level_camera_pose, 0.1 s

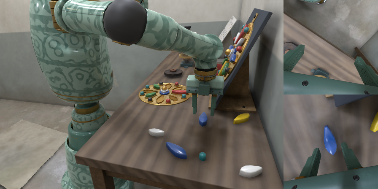R 184 341 591, 0 100 -1, 94 0 -34, 46. L 11 167 1290, 1 100 0, -5 0 100, 110. Base. Camera 388, -3 41 91, 100 8 0
R546585398500600499594500466046 L503542572501600500495500600110 B500500500

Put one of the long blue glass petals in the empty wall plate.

R546589397500600499594500466046
